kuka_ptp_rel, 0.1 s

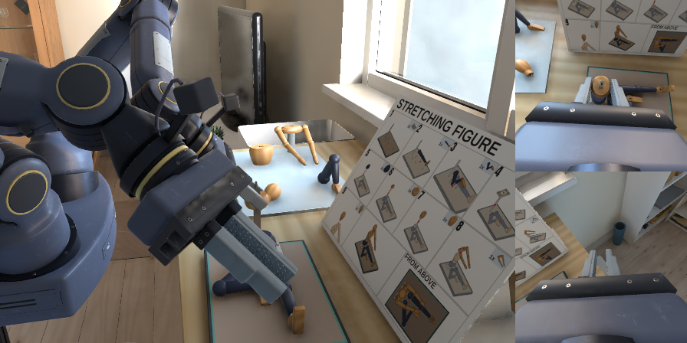R joints 130 33 112 113 91 -37 51, 393 -568 229, 65 -45 -61, -58 -82 -1, 17. L joints -37 61 34 88 89 -71 106, 448 -202 132, 69 -3 -72, -5 -100 -1, 35. Torso joints 415. Base. Camera 317 -891 462, 18 91 -38, 98 -20 -2

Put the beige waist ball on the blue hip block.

L: PTP_REL {A1 -0.04, A2 1.26, A3 -0.79, A4 0.36, A5 -1.22, A6 0.68, A7 1.59}
L: GRIP(25.6)
